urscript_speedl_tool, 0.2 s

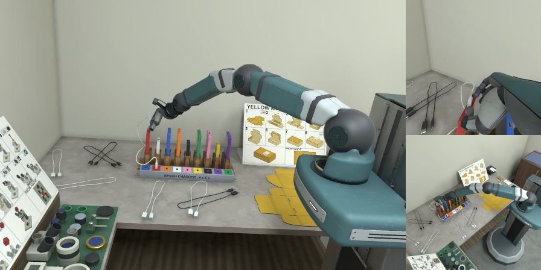R -180 527 1375, -54 84 -1, -11 -6 99, 15, tips 18 26 106, 17 68 108, 6 43 71. Base. Camera 707, 4 37 93, 100 -10 0

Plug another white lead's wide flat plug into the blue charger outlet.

speedl(in_tool([0.030, -0.029, -0.159, -0.04, 0.00, 0.05]), a=5)
rq_move(217)
set_thumb([0.000, 0.000, 0.000])
set_index([0.000, 0.000, 0.000])
set_middle([0.003, -0.001, 0.007])
set_base([0.000, 0.000, 0.00])
